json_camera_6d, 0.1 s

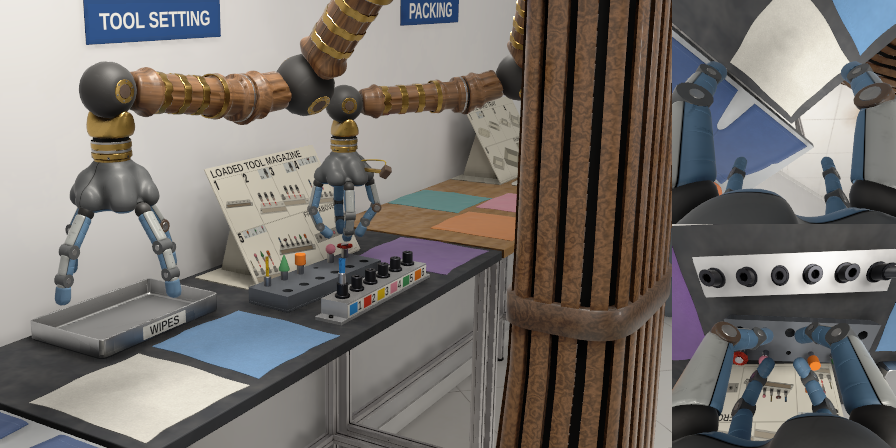R 18 13 2079, 0 97 24, -98 4 -17, 50, tips 0 -35 179, 35 0 179, 0 35 179, -35 0 179. L -331 78 1419, 1 97 24, 55 -20 81, 195, tips 0 110 179, 110 0 179, 0 -110 179, -110 0 179. Base. Camera 648, 0 -97 -24
{"right": {"position": [0.018, 0.013, 2.079], "rotation": [0.179, 0.235, -0.955, -0.984, 0.044, -0.173], "gripper": 0.050, "thumb": [0.000, -0.035, 0.179], "index": [0.035, 0.000, 0.179], "middle": [0.000, 0.035, 0.179], "ring": [-0.035, 0.000, 0.179]}, "left": {"position": [-0.331, 0.078, 1.419], "rotation": [-0.836, -0.128, 0.533, 0.548, -0.204, 0.811], "gripper": 0.195, "thumb": [0.000, 0.110, 0.179], "index": [0.110, 0.000, 0.179], "middle": [0.000, -0.110, 0.179], "ring": [-0.110, 0.000, 0.179]}, "base": [0.000, 0.000, 0.000]}

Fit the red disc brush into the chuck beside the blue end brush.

{"right": {"position": [0.019, 0.009, 2.112], "rotation": [0.178, 0.237, -0.955, -0.984, 0.043, -0.173], "gripper": 0.050, "thumb": [0.000, -0.035, 0.179], "index": [0.035, 0.000, 0.179], "middle": [0.000, 0.035, 0.179], "ring": [-0.035, 0.000, 0.179]}, "left": {"position": [-0.331, 0.078, 1.419], "rotation": [-0.836, -0.129, 0.533, 0.548, -0.204, 0.811], "gripper": 0.195, "thumb": [0.000, 0.110, 0.179], "index": [0.110, 0.000, 0.179], "middle": [0.000, -0.110, 0.179], "ring": [-0.110, 0.000, 0.179]}, "base": [0.000, 0.000, 0.000]}
